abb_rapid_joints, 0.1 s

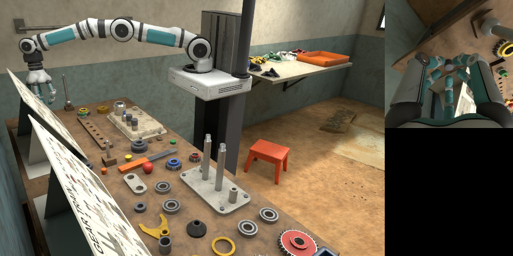R joints 26 71 36 8 78 -124, 728 -288 73, -2 15 -99, -11 98 15, 36, tips 0 -26 146, 25 -8 146, 16 20 147, -15 21 147, -24 -7 146. Torso joints 652. Base. Camera 867 1093 572, -52 -72 -45, -82 57 4
MoveAbsJ [25.9,70.5,35.8,7.6,78.4,-124.1], vmax, fine, tool0;
g_MoveTo 36.0;
Set_thumb [0.0,-26.4,146.5];
Set_index [24.8,-8.0,146.4];
Set_middle [15.7,20.5,146.5];
Set_ring [-15.0,21.0,146.6];
Set_little [-24.5,-7.5,146.3];
Set_torso [651.6];
Set_base [0.0,0.0,0.0];

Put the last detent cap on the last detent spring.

MoveAbsJ [26.2,72.6,34.6,8.1,77.3,-124.7], vmax, fine, tool0;
Set_thumb [0.0,-26.1,145.8];
Set_index [24.2,-7.9,146.9];
Set_middle [16.5,19.9,146.2];
Set_ring [-15.0,20.8,146.6];
Set_little [-24.4,-7.5,146.3];
Set_base [0.0,-0.1,0.0];
